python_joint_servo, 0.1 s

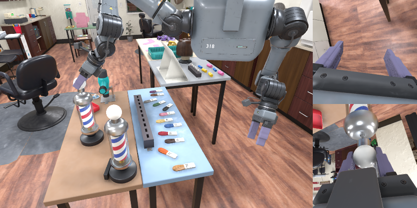R joints -8 127 -16 127 -70 -19 32, 325 -613 312, 10 -64 -76, 99 15 1, 50. L joints -30 4 -18 140 13 -82 93, 326 137 118, 42 -20 -88, -90 -5 -42, 94. Torso joints 536. Camera 1006 -120 641, -85 -19 -50, -21 98 -2
right.servo_j([-0.136, 2.221, -0.271, 2.212, -1.215, -0.332, 0.561])
right.gripper.move(0.050)
left.servo_j([-0.520, 0.062, -0.316, 2.436, 0.220, -1.436, 1.628])
left.gripper.move(0.094)
torso.move(0.536)

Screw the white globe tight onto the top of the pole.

right.servo_j([-0.140, 2.219, -0.270, 2.209, -1.214, -0.333, 0.562])
right.gripper.move(0.045)
left.servo_j([-0.519, 0.062, -0.316, 2.436, 0.220, -1.437, 1.628])
